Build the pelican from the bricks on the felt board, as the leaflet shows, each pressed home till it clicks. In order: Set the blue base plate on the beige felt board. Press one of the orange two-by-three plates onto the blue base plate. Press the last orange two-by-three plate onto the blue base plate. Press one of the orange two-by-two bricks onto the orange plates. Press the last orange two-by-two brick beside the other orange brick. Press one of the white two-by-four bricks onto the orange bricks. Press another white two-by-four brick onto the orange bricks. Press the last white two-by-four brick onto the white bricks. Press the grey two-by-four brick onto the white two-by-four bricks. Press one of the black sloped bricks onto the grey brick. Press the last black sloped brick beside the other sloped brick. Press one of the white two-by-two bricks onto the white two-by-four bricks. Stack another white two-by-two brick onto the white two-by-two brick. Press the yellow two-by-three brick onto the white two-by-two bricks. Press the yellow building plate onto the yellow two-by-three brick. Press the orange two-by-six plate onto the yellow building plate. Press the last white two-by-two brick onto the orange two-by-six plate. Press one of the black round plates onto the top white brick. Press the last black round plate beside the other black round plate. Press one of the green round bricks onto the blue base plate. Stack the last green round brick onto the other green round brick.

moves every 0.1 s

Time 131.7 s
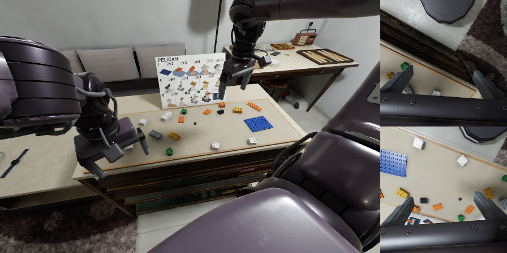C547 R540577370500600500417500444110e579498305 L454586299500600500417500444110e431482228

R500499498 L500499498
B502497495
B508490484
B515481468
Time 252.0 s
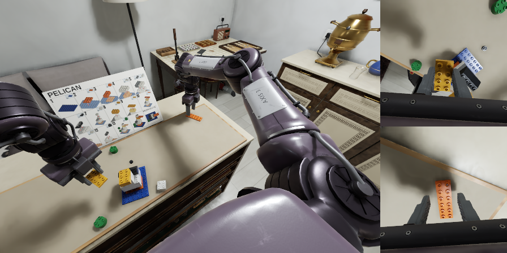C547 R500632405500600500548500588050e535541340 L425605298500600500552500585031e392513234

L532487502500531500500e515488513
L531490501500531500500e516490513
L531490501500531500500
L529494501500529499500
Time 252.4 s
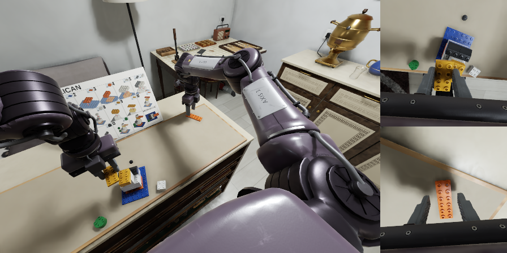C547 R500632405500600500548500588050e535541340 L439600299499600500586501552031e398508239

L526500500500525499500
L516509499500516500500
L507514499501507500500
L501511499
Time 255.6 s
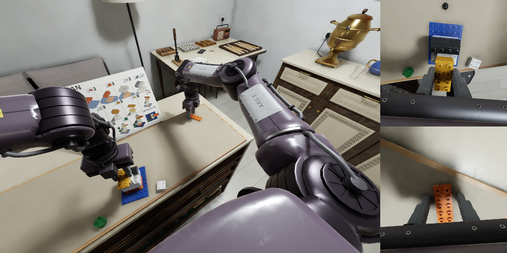C547 R500640405500600500548500588050e534547341 L445608299500600500595500533031e402509244

R501499497500500500460
R501499497 L500500498500500500500
R500498498500500500463
R500499498
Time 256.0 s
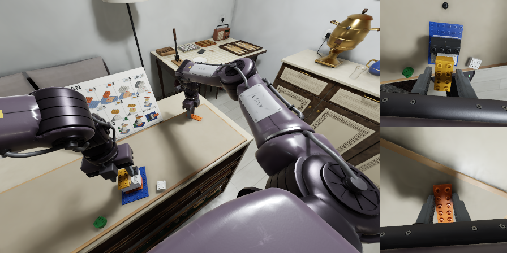C547 R500639405500600500547501588031e534547341 L445608299500600500595500533043e401509244

R500497497 L500497499
R499486495 L498487498500499500500
R497474491500502500500 L493479495500497500500
R490470476500505500500 L478485486501491500500
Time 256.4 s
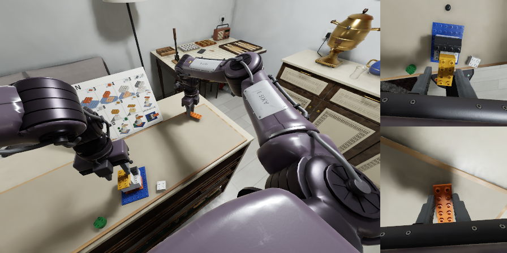C547 R499633402500600500549500587031e536543340 L442602298500600500593500536043e401507241

R482472460500507500500 L460497477501485500500
R477477452500509500500 L451507472500482500500e473509465
R475481451500510499500e510485497 L449513472500481500500e476511465
R475484450500510499500e503484497 L450515473500481500500e478514466
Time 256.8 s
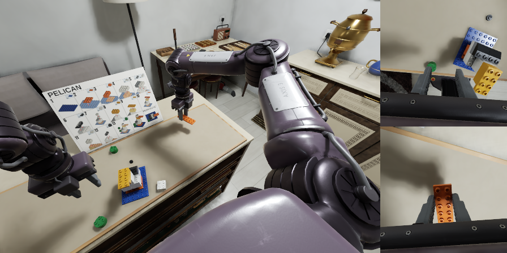C547 R489623383500600501561499579031e546536340 L422606287500600501580500560043e390511226

R475485451499509500500e499484496 L451516473499481500500e480516466
R476485450499509501500e495485496 L451516473500481500500e483517466
R476484450499510500500e491482495 L451515473500481501500
R476483450500510500500e487483495 L451515472500481501500
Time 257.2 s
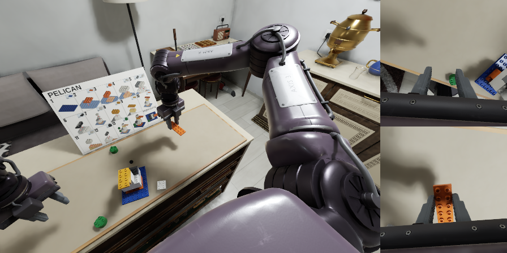C547 R478617361500600500572500570031e546528338 L400613276500600500559500581043e382518210

R476484451500510500500e484485495 L451515473500481500500
R476484451499510500500e481484494 L451515473500481500500
R475484451499510500500e478482492 L451515474500482501500
R476484451500510500500e477482490 L451515474500482501500e495525476
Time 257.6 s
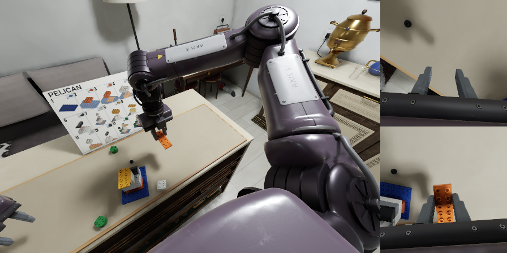C547 R467610340500600500581500558031e539520335 L378620265500600500534499594043e379527195

R477484451500510500500e476485490 L452515473500481501500
R477484452499509500500e474483487 L453515473500481500500
R477484452499509500500e472484486 L456515476500483501500e498518489
R477484452500510501500e471490488 L469518483499488501500e497516496
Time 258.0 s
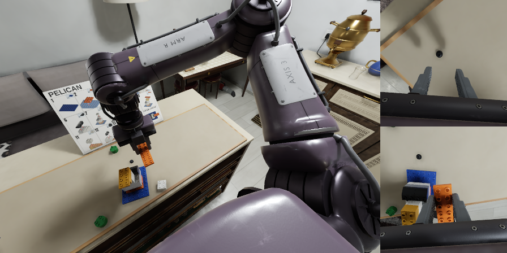C547 R456603319500600500589500546031e529512330 L358628254500600500508500600043e378537186

R477486452500510501500e471489485 L483519490499493501500e497511502
R479490454499510500500e470488481 L494512496500497501500
R481495459499508500500e471494483
R488504473500505500500
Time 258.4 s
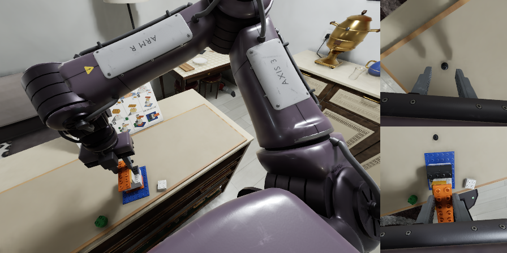C547 R447599302500600500594500535031e517508323 L355632252500600500504500600043e378540186

R495513487500503501500
R500511497
hold
hold
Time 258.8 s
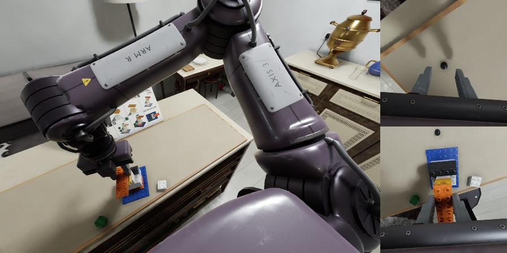C547 R446603299500600500595500532031e514510323 L355632252500600500504500600043e378540185

L501499499
R501499499
hold
R502500501 L502499501
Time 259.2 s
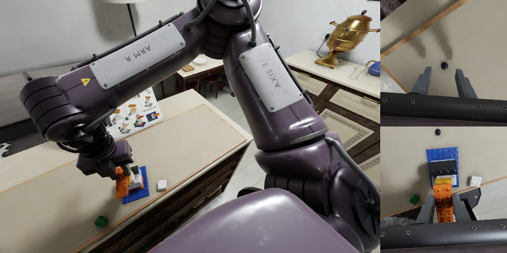C547 R446603299500600500595500533031e514510323 L355632252500600500504500600043e378540186

R503500502 L503498501
hold
hold
R501499500
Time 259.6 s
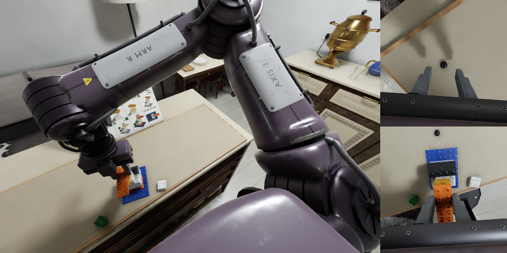C547 R446603299500600500595500533031e514510323 L355632253500600500504500600043e378540186

hold
R502500500
R503503499
R503504498500501500500
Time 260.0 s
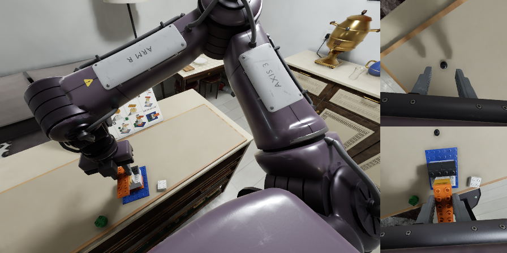C547 R446604299500600500595500532031e514511324 L355632253500600500504500600043e378540186

R502504499
R500503500
R498501501
hold
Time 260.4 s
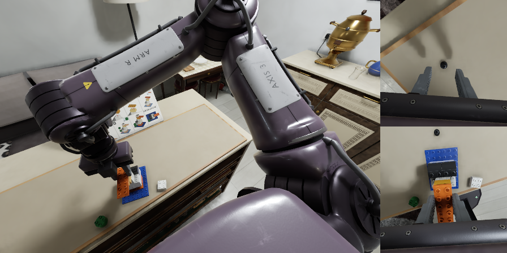C547 R445605299500600500595500532031e513511324 L355632253500600500504500600043e378540186

R503500500
R504500499
R502500498 L502499500
hold
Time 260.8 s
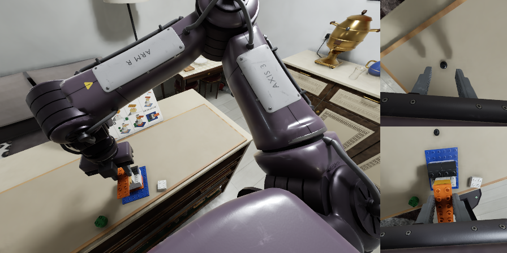C547 R446605299500600500595500532031e513511324 L355632253500600500504500600043e378540186

R501500499
R502504501
R502512502
R503516502
R503514502
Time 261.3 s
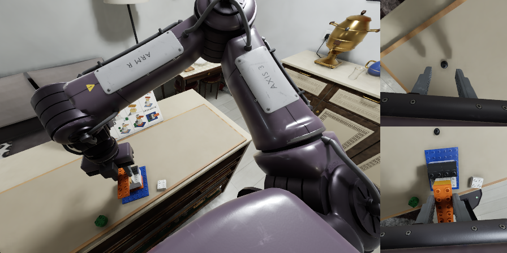C547 R445607300499600500595501532032e512513325 L355632253500600500504500600043e377540187

R502509502
R502502501
R502498500
hold
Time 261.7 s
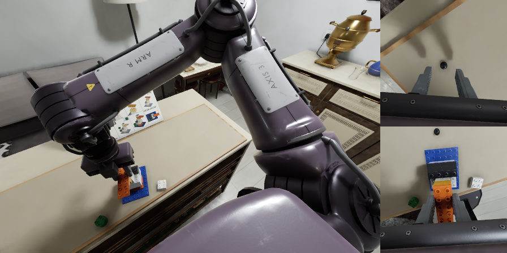C547 R446607299500600500595500532031e513512324 L355632253500600500504500600043e378540186

hold
hold
R502498499
hold
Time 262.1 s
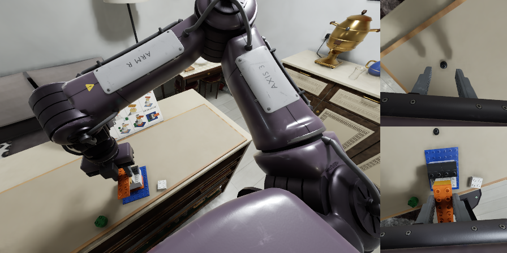C547 R446606299500600500595500532031e513512324 L355632253500600500504500600043e378540186

hold
hold
R502498500500500500500
hold
hold
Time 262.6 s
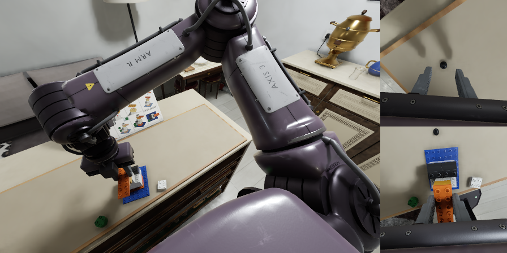C547 R446606299500600500595500532031e513512324 L355632253500600500504500600043e378540186

hold
R501499500500500500512
hold
hold
hold
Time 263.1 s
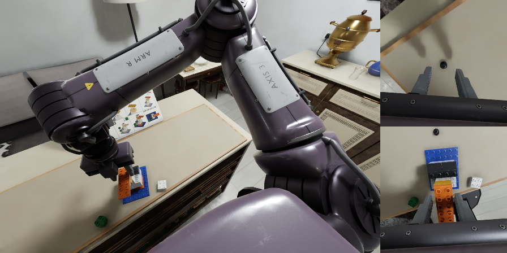C547 R446606299500600500595500532043e513512324 L355632253500600500504500600043e378540186

hold
hold
R502494499
R502483499
R511477501500502500500
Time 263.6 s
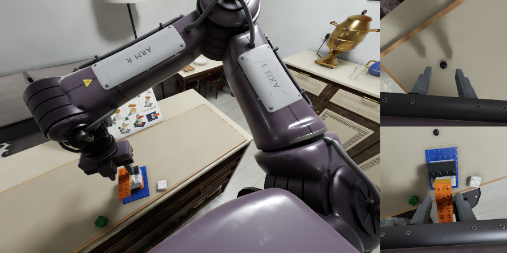C547 R446603299500600500595500532043e514511323 L355632253500600500504500600043e378540186

R528482504500506500500e527491506
R541495507500509500500e535497512
R546512508500510500500e535507516
R543528508500510500500e528516517
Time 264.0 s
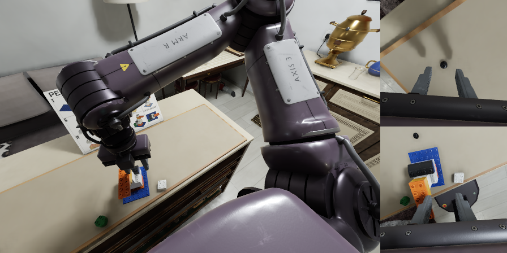C547 R461601302500600500598500520043e528509328 L355632253500600500504500600043e378540186

R533539505500508500500e516521516
R521545503500505500500e503523514
R510549501e490525511
R504546500e484524508
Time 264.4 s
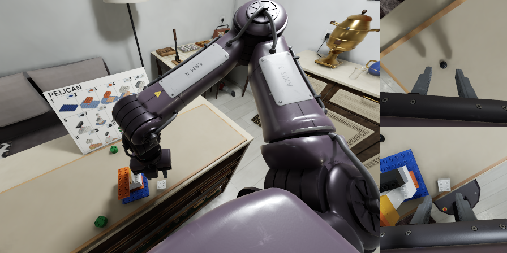C547 R471620303500600500599500512043e531519334 L355632253500600500504500600043e377540186

R502537500
R501525500
R502511499
hold
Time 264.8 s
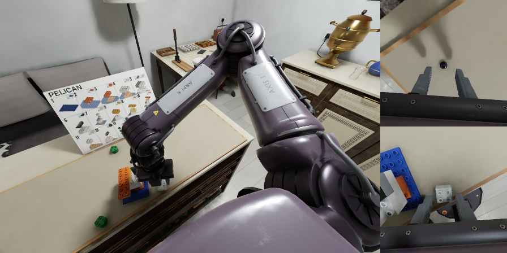C547 R471632303500600500599500512043e527526336 L355632253500600500504500600043e378540186

hold
R501499500
R501499500500500500506
hold
hold
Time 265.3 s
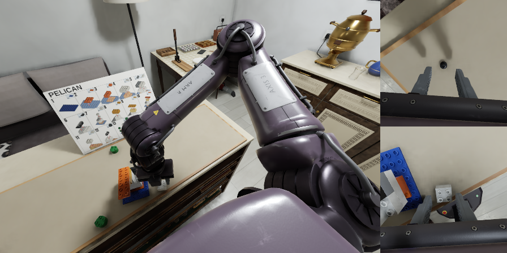C547 R471632303500600500599500512043e527526336 L355632253500600500504500600043e378540186

R501500500
hold
hold
R502502500
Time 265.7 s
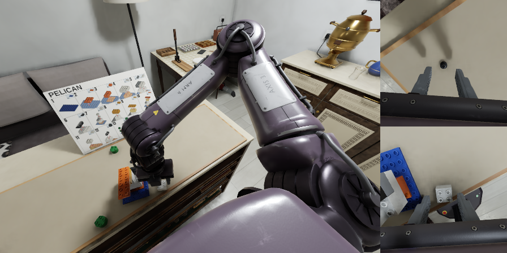C547 R471632304500600500599500512049e527526336 L355632253500600500504500600043e378540186

R502509500
R502514500
R502514499
R501509499
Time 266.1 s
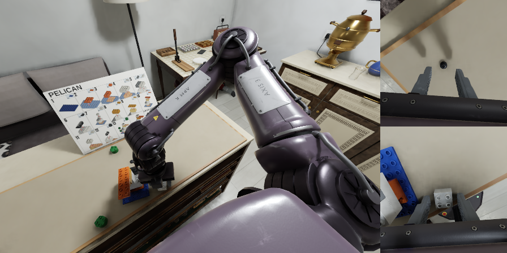C547 R471638303500600500599500512049e525529337 L355632253500600500504500600043e378540186

R501504499
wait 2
R502499500500500500460
R502499500500500500460
R501500500500500500460
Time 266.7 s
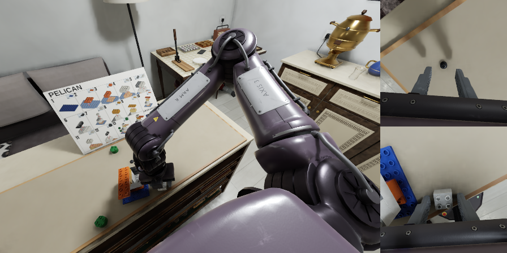C547 R471638303500600500599500512049e525530337 L355632253500600500504500600043e378540186

hold
hold
R501499500500500500466
R502498500
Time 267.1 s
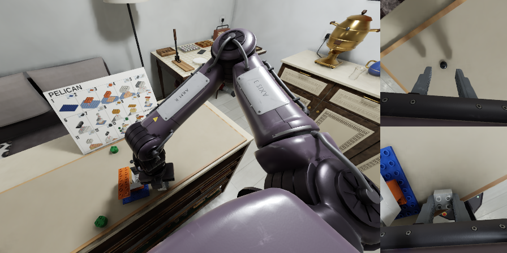C547 R471638304500600500599500512031e525530337 L355632253500600500504500600043e378540186

R501487500
R501473499
R500458499e513475494
R499448499500499500500e515470491
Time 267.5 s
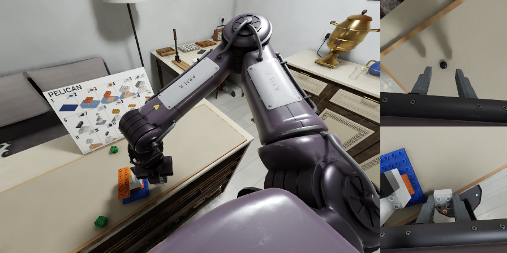C547 R471624303500600500599500513031e529523335 L355632253500600500504500600043e378540186

R494445499500498500500e510471488
R486446499500497500500
R473454498500494500500
R462463498500491500500
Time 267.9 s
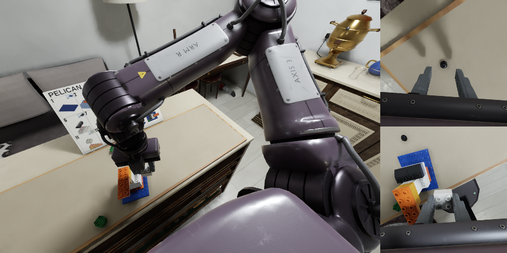C547 R461602303500600500598500520031e530512330 L355632253500600500504500600043e377540186

R455474497500490500500
R455482497500490500500
R470497498500493500500
R487510499500497501500e484503495
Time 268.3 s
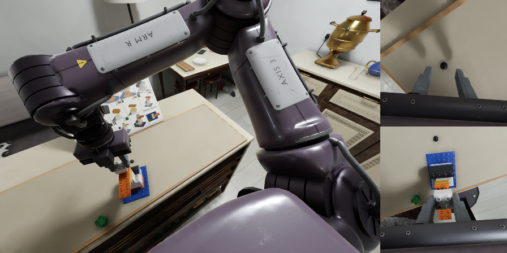C547 R446598302501600500595499532031e517508323 L356632253500600500504500600043e378540186

R498511500500499501500
hold
hold
hold
